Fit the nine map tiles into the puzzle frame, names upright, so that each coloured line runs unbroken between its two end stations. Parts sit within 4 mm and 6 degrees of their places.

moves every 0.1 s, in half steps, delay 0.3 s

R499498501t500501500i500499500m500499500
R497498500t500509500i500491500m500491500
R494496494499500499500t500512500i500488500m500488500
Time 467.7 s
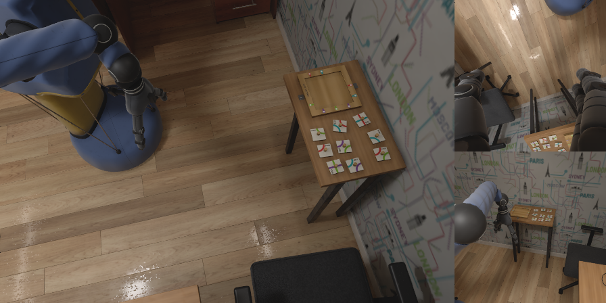C566 R425742388499600500524500597152t500408677i515590678m485590678e324637348

R491496479499502499500t500511499i500489499m500489499
R484496460499504499500t500508499i500490499m500490499
R476498437500506500500t500506500i500489500m500489500e456506489
R466498416500506500500t500506500i500488500m500488500e444500493
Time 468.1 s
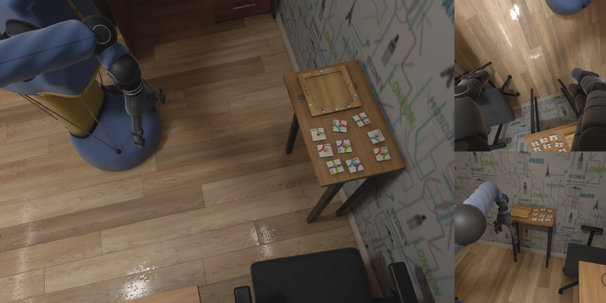C566 R425742386500600500524500597135t500420677i515578678m485578678e322638347

R461496402500508500500t500506500i500488500m500488500e438498496
R458496396497508500500t500507500i500488500m500488500e439492503
R458498390497508500500t500508500i500488500m500488500e446502499
R458496390497508500500t500509500i500488500m500488500e452508493
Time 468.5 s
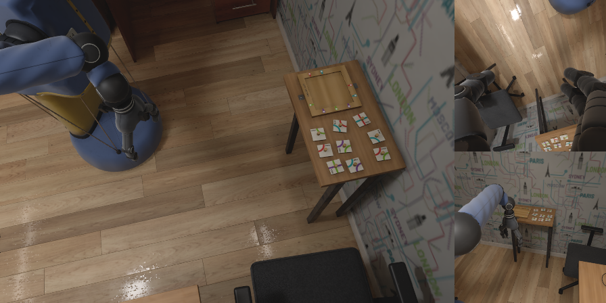C566 R418743369500600501529499596113t500428677i515564678m485564678e310639345

R457498389497510500500t500509500i500488500m500488500e459492509
R457496389496510501500t500509500i500488500m500488500e466488511
R458494390496508501500t500509500i500488500m500488500e472502499
R457496389497508500500t500510500i500488500m500488500e476514490
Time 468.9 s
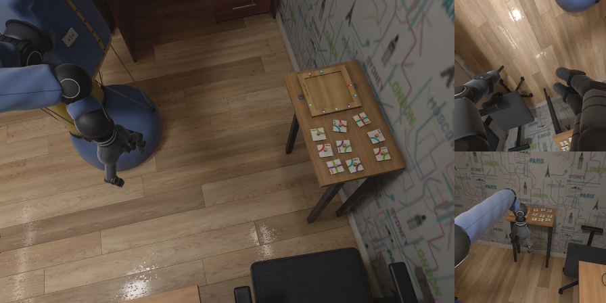C566 R410743345501600501534498594088t500439677i515549678m485549678e299638345

R457498389499510501500t500511500i500488500m500488500e483512491
R457498389499510501500t500512500i500488500m500488500e495488513
R460496392496508501500t500512500i500488500m500488500e504480518
R461494396496508501500t500512500i500489500m500489500e506492506
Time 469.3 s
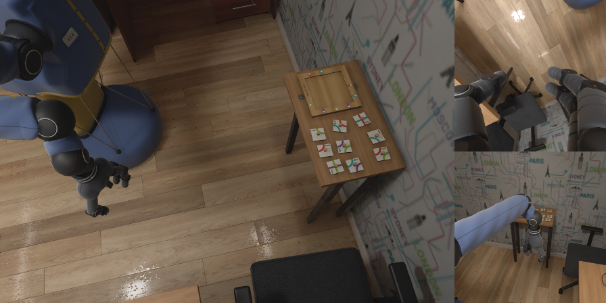C566 R401743321501600502540498591062t500451677i515535678m485535678e293640344

R464496407496508501500t500512500i500495500m500495500
R469498419497506500500t500513500i500496500m500496500
R477496442497504500500t500512500
R484496463t500505498i500494498m500494498
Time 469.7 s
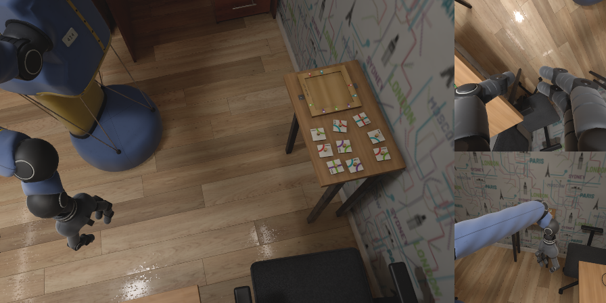C566 R393743299500600501546499589034t500466677i515522678m485522678e293638346

R492494483496502501500t500503500i500499500m500499500
R496496496t500506498i500497499m500497499
Rt500511497i500494498m500494498
Rt500501500i500501500m500501500
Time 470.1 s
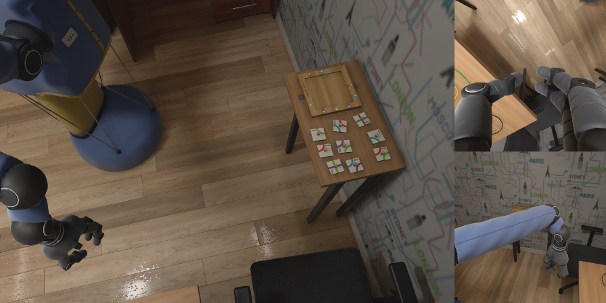C566 R390743289500600501548499588020t500476676i515518677m485518677e293638345

Rt500497502i500504501m500504501
hold
hold
R497492506
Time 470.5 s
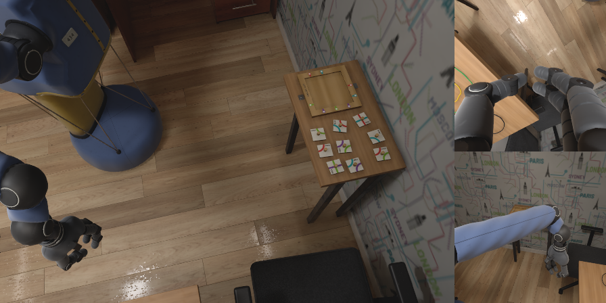C566 R390743289500600500548500588015t500480676i515518677m485518677e293638346

hold
R498494504
hold
hold
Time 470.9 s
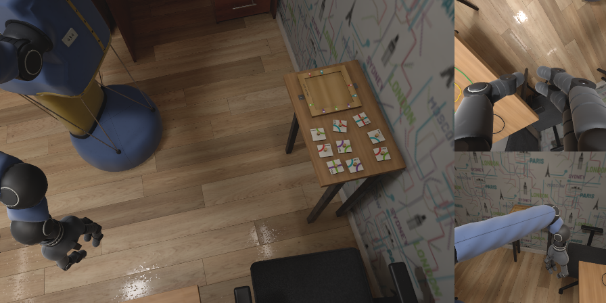C566 R389742289500600500548500588019t500478677i515520678m485520678e293638346

hold
B504500506
B510500516
B518500528
B526500540
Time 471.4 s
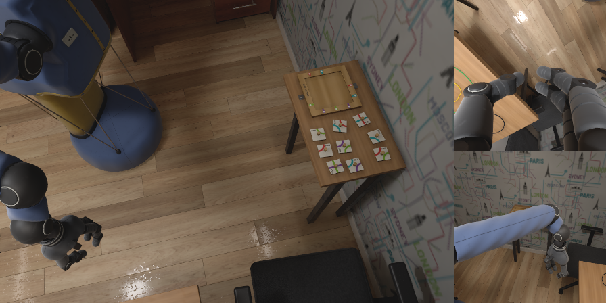C566 R390742289500600500548500588019t500478677i515520678m485520678e295638346

B533500551
B539501560
B544501568
B547502575
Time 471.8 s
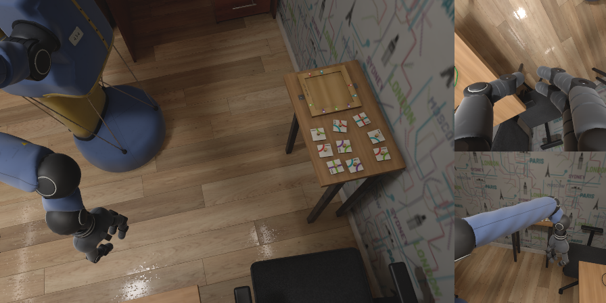C566 R419742297500600500539500592019t500478677i515520678m485520678e323638343

B550502579
B551502580
B551502579
B549502576
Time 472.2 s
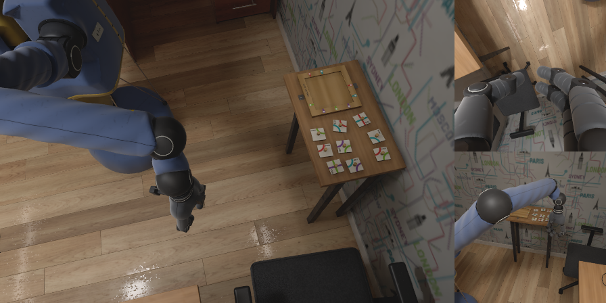C566 R478742322500600500520500598019t500478677i515520678m485520678e377638349

B545501571
B541501565
B536501556
B529501545
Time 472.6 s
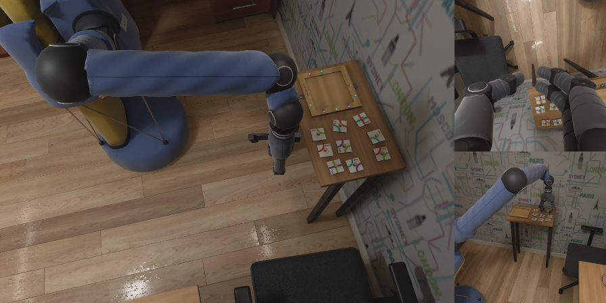C566 R536742363500600500497500600019t500478677i515520678m485520678e430638366

B521500533
B513500521
hold
hold
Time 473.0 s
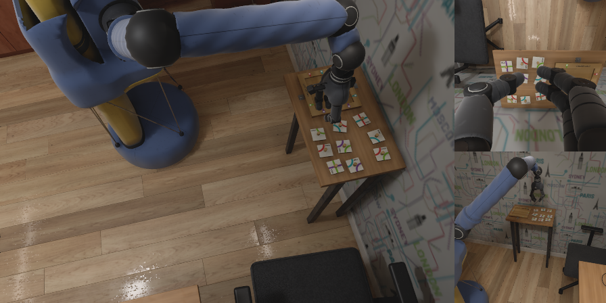C566 R570742398500600499482501598019t500478677i515520678m485520678e460638382

hold
hold
Rt500501500 B500500500
R501500499t500502499i500499500m500499500
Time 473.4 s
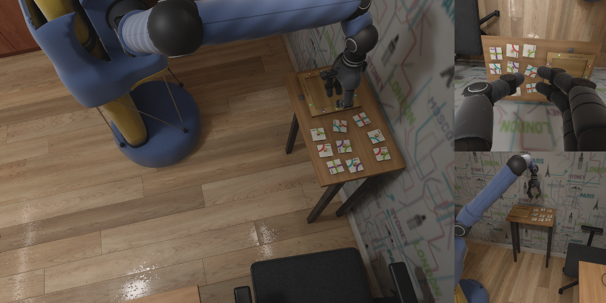C566 R574742403500600500479500598019t500478677i515520678m485520678e464638384

R502506493t500505498i500497499m500497499
R509518483500498500500t500501500i500499500m500499500
R519534474500496500500t500503500i500498500m500498500
R532552461500496500500t500503500i500498500m500498500
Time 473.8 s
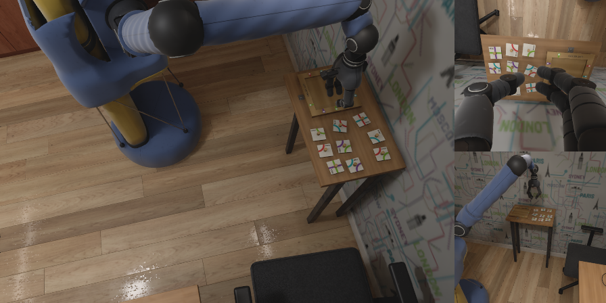C566 R575743404500600500479500598018t500480676i515520678m485520678e465638384

R539566451500494500500t500498501i500500501m500500501
R544574444500494500500
R545578443500492497500
R545580440500492497500t500499500
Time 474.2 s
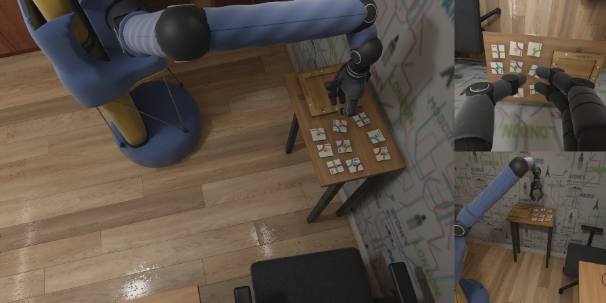C566 R580752397499600500477500597012t500483676i515518677m485518677e472644383

R545578440500492497500
R545576443499494499500
R542572446497494497500
R538560453497494497500
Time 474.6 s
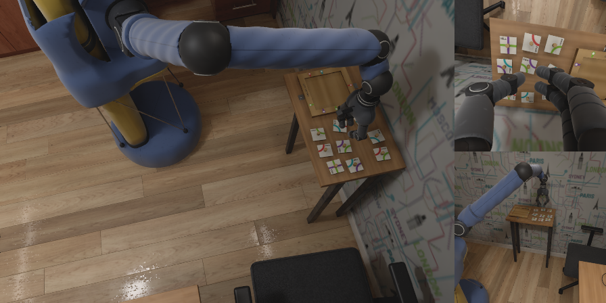C566 R590769384499600501471499596016t500480677i515519678m485519678e482654381

R529548461499496496500
R519532474
R510520485500498497500
R504514496
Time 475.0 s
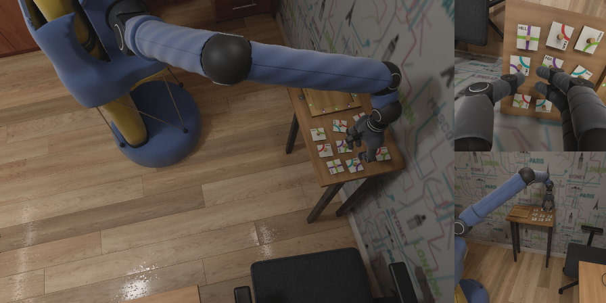C566 R599784373499600500467499594016t500480677i515519678m485519678e492664382

R500514500
R497508500499500499500
hold
hold
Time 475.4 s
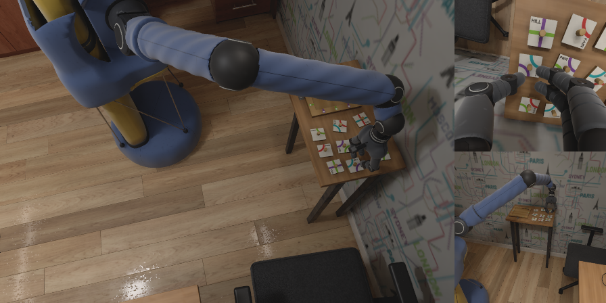C566 R602789370500600500466499594016t500480677i515519678m485519678e494667382

hold
R497506500
R496516498
R496522498
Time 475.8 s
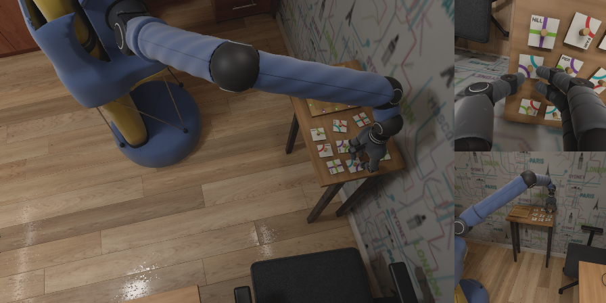C566 R602790370500600500466500594016t500480677i515519678m485519678e494667381

R497520500t500504500i500495500m500495500
R497514500t500505500i500494500m500494500
R496510501t500505500i500494500m500494500
R496504501t500505500i500494499m500494499
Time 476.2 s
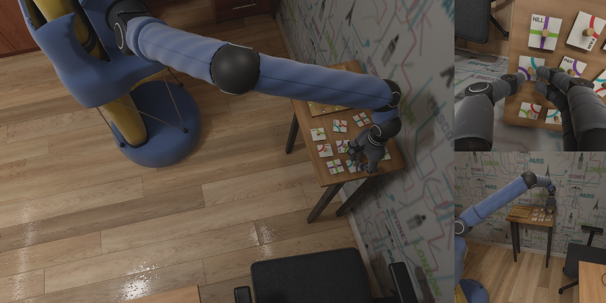C566 R601795369500600500466500594016t500480677i515519678m485519678e494669380

R497502500t500505500i500494500m500494500
Rt500499500i500499500m500494500
Rt500502498i500497498m500499499
Rt500505497i500495497m500499498
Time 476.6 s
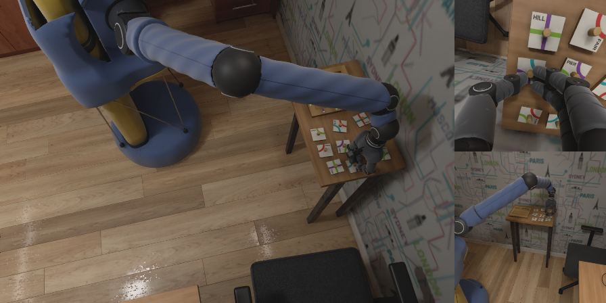C566 R601797369500600500466500594004t500486677i515513679m485511678e495670380

hold
R497496503
R497484503
R497472503
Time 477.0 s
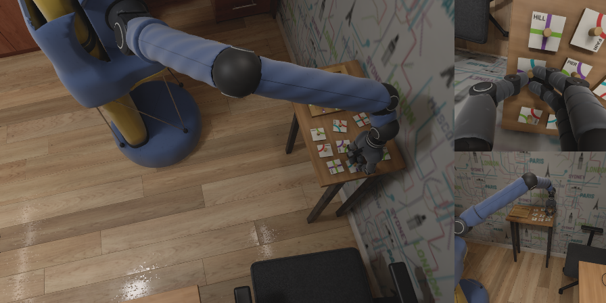C566 R601797369500600500466500594002t500486676i515513678m485508677e495671380

R496462507500504500500t500504499
R497458517500510500500
R498454535500524500500
R497456555500540500500
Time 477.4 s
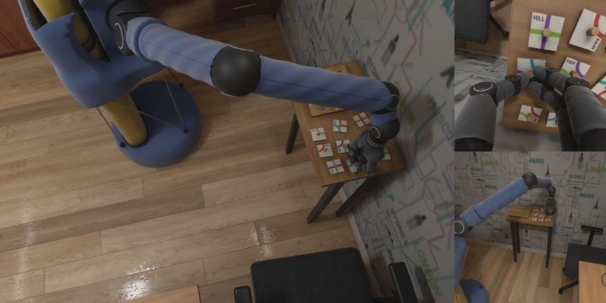C566 R601794370500600500466500594001t500487676i515513678m485508677e494668380

R495472582500558500500
R495490602500572500500
R496498612501578501500
R495496613501580501500
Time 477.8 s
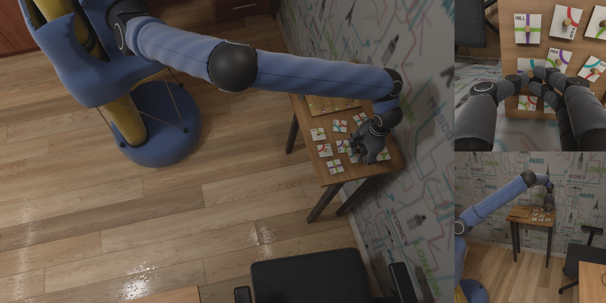C566 R601786378500600500488500599001t500487676i515513678m485508676e492666380

R495496613501580501500
R495496613501580499500
R495496613501578499500
R495496610503578500500
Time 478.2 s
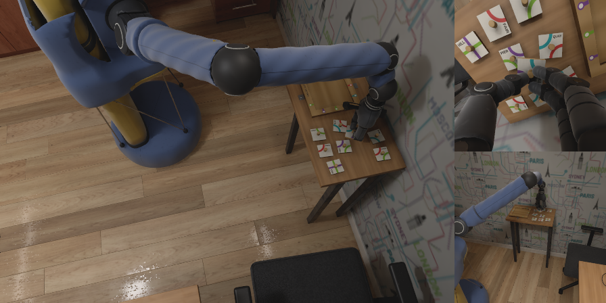C566 R601786402500600499544501590001t500487676i515513678m485508677e496670381

R495498602503572500500
R497506586503562500500
R496516568503548500500
R496522545503534500500
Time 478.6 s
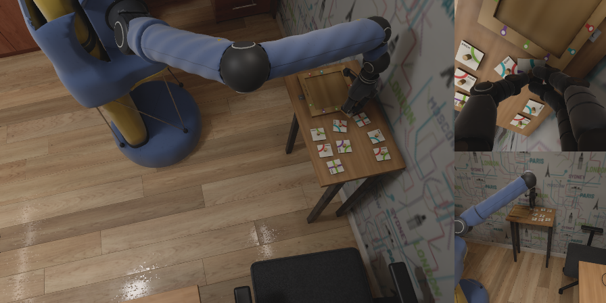C566 R600786425500600499586501552001t500487676i515513678m485508677e501672386

R497518525501518499500
R498508510501506499500
hold
hold
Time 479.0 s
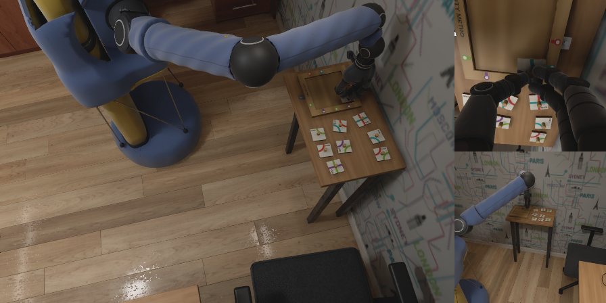C566 R600790438499600500598501522001t500487676i515513678m485508677e506674389

hold
R496500501
R496504501
R497504500
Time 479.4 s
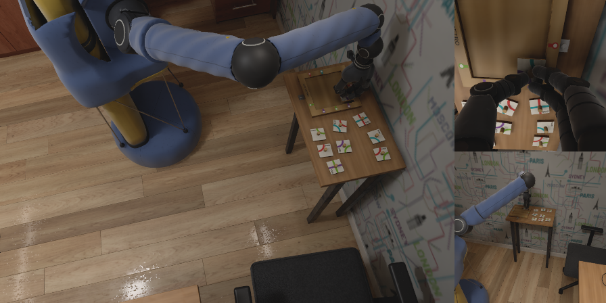C566 R600791439500600500598500521001t500487676i515513678m485508677e506675389

R497504500
R499504501
R499504501
R500504500
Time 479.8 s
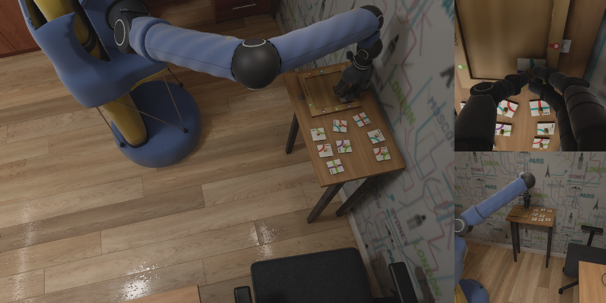C566 R600793439500600500598500521001t500487676i515513678m485508677e506675388

R501504499
R503504497500502500500
R501502499t500503499i500496499
R499500499t500501500i500499500
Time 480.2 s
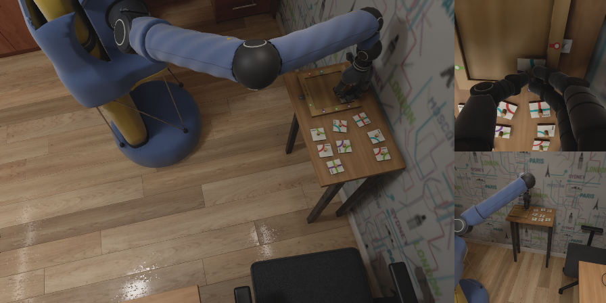C566 R601794438500600500598500521001t500487676i515513678m485508677e506676389

R497498500t500499500i500501500m500501500
R497498500t500498500i500502500m500503500
Rt500497499i500503499m500504500
Rt500496499i500504499m500505500
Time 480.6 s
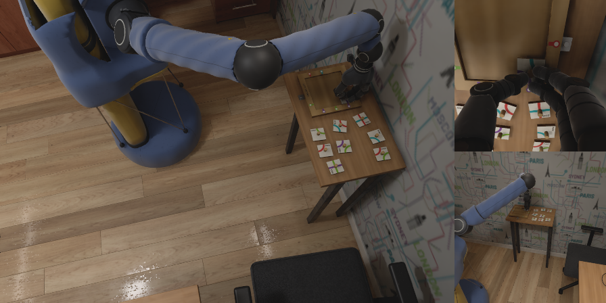C566 R601795438500600500598500520002t500486677i515514679m485508676e507676389

Rt500496500i500504500m500507501
Rm500507501
R499494501m500505501
R499484501
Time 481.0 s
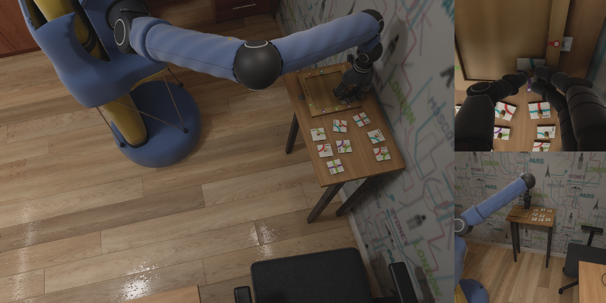C566 R601795438500600500598500520011t500482676i515517678m485513677e507677389

R497472500t500499500
R499462496500498500500
R503462489500496500500
R512472475500490500500
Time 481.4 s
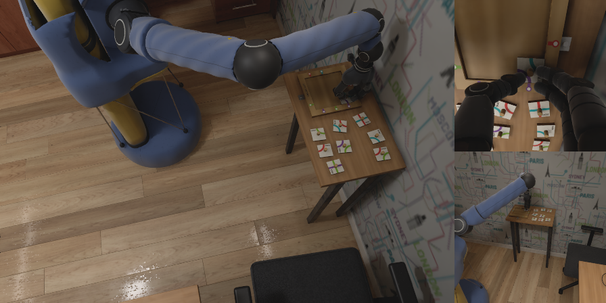C566 R601793438500600500598500520015t500481676i515519678m485518678e506675389

R521488458500486500500
R530496438500480500500
R538498424499474499500
R537496429499476499500
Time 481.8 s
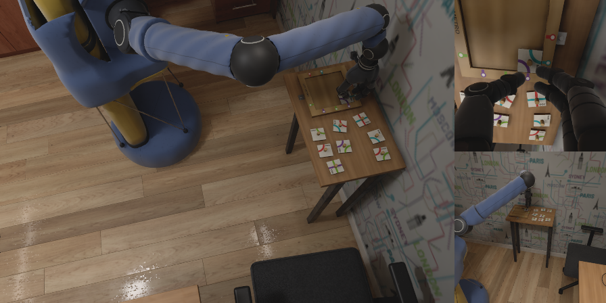C566 R604788432500600501596500527016t500480676i515519678m485518678e505673389

R529498441499480499500
R519506459499486499500
R510514473499490499500
R505512487
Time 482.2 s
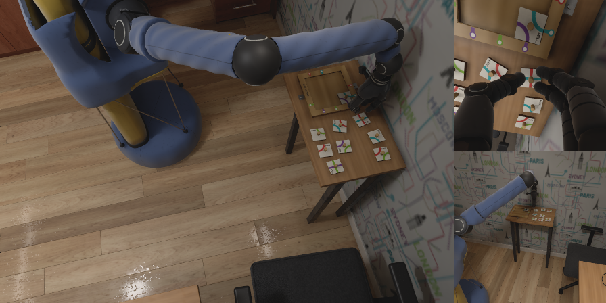C566 R612788418500600501590500543016t500480676i515519678m485518678e507673391

hold
hold
hold
hold
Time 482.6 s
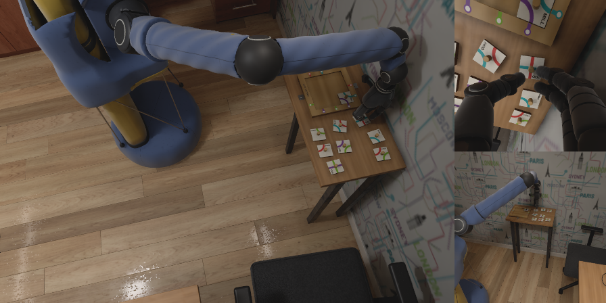C566 R614791414500600500588500547016t500480676i515519678m485518678e508675391

R497506500
R497516500
R497520500
R499518501t500503500i500496500m500497500
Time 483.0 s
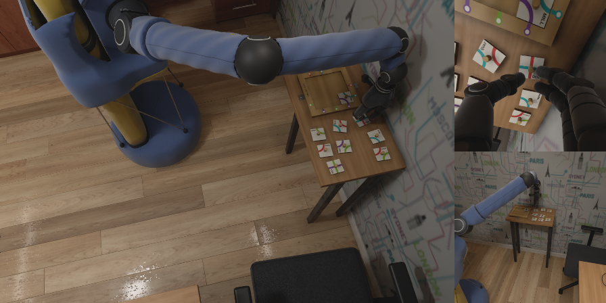C566 R614791414500600500588500547016t500480676i515519678m485518678e508675391

R497514500t500504500i500495500m500496500
R497510500t500504500i500495500
R497506500t500504501i500495500m500496501
Rt500504501i500495500m500496501
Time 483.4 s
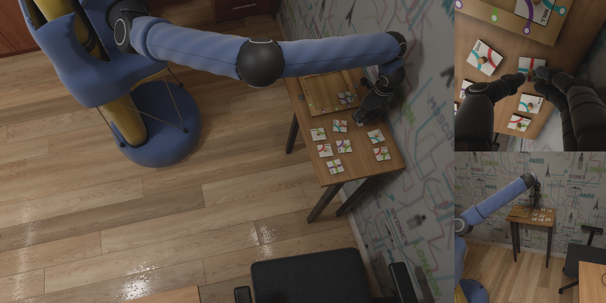C566 R614796414500600500588500547011t500482676i515516678m485516678e509677391

R497498503t500502500i500498500m500495500
Rt500499499i500500499m500494499
Rt500504498i500496498m500498499
Rt500507498i500494498m500498499
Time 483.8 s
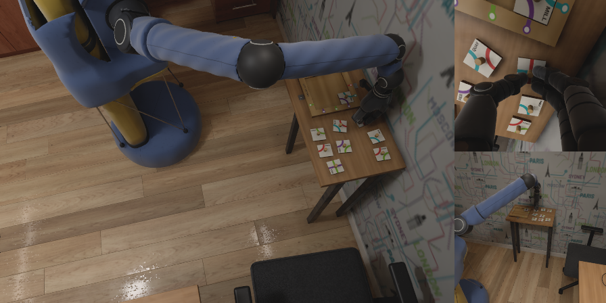C566 R614797414500600500588500547004t500485677i515513679m485511678e509678391

R497494500m500499499
R497484500
R496472501
R496462507500494500500i500493498
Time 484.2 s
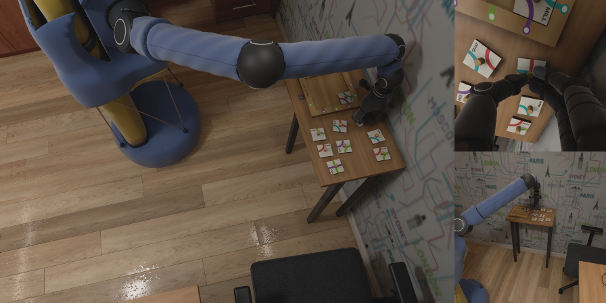C566 R614797414500600500588500547001t500487677i515513679m485508677e509678391

R493458515499486501500
R487456532499470501500
R479462550500452500500
R469474574500430500500
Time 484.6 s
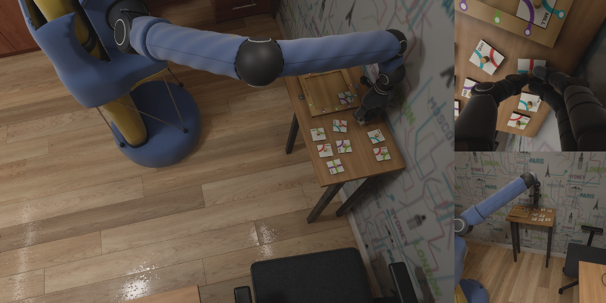C566 R613791415500600500586500551001t500487677i515513679m485508677e508674392

R463488591500414500500
R460496602500404500500
R463498602500404500500
R464502590500414500500
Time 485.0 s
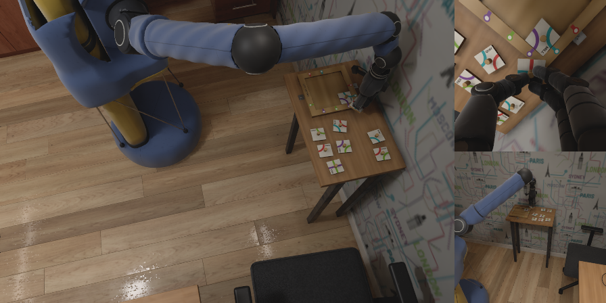C566 R608786430500600500553500585001t500487677i515513679m485508677e506666396

R470510573500430500500
R478520549501452501500
R487524532501470501500
R493516515503486500500
